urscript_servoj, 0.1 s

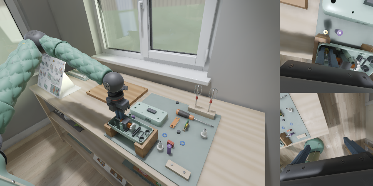R joints -3 118 22 115 -57 93 -148, 564 -478 317, 0 0 -100, 0 -100 0, 110. L joints 121 42 -116 131 105 -72 87, 554 107 78, 0 0 -100, 9 -100 0, 14. Torso joints 451. Base. Camera 263 -335 553, 60 59 -54, 67 -74 -7
servoj([-0.0535, 2.0562, 0.3785, 2.0090, -1.0028, 1.6202, -2.5810]) # right
rq_move(0) # right
servoj([2.1185, 0.7292, -2.0205, 2.2854, 1.8357, -1.2646, 1.5137]) # left
rq_move(223) # left
set_torso([0.451])
set_base([0.000, 0.000, 0.0000])

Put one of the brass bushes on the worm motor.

servoj([-0.0544, 2.0572, 0.3792, 2.0077, -1.0019, 1.6203, -2.5816]) # right
servoj([2.1082, 0.7261, -2.0270, 2.2862, 1.8231, -1.2569, 1.5176]) # left
rq_move(254) # left
set_base([0.000, 0.000, -0.0001])
